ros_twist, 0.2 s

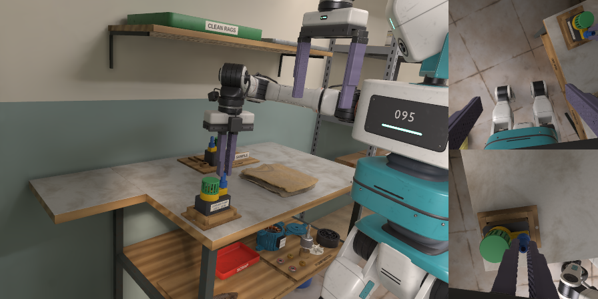R 452 -279 131, 0 0 -100, -100 2 0, 13. L 369 -50 371, 0 0 -100, 0 -100 0, 128. Base. Camera 862 453 431, -47 -84 -27, -88 46 9

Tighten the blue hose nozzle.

right_twist: {linear: {x: 0.000, y: -0.001, z: -0.002}, angular: {x: 0.03, y: -0.02, z: -2.08}}
right_gripper: {position: 0.000}
left_twist: {linear: {x: 0.000, y: 0.000, z: 0.000}, angular: {x: 0.00, y: 0.00, z: 0.00}}
left_gripper: {position: 0.128}
cmd_vel: {linear: {x: 0.000, y: 0.000}, angular: {z: 0.00}}
